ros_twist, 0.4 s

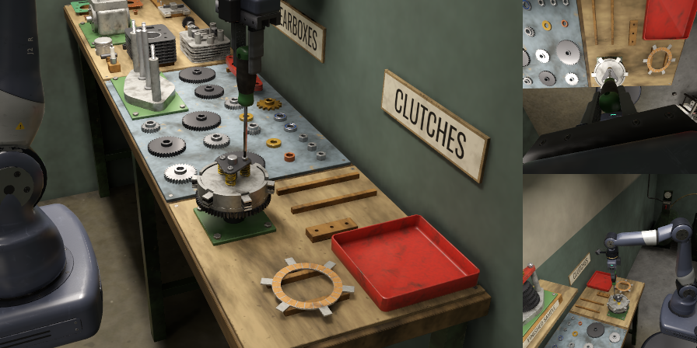R 469 98 307, -2 -1 -100, 26 -97 0, 31. Base. Camera 83 -880 715, 33 79 -51, 92 -39 0

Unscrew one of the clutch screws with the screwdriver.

twist: {linear: {x: -0.003, y: 0.006, z: 0.000}, angular: {x: 0.01, y: 0.02, z: 2.23}}
gripper: {position: 0.021}
cmd_vel: {linear: {x: 0.000, y: 0.000}, angular: {z: 0.000}}
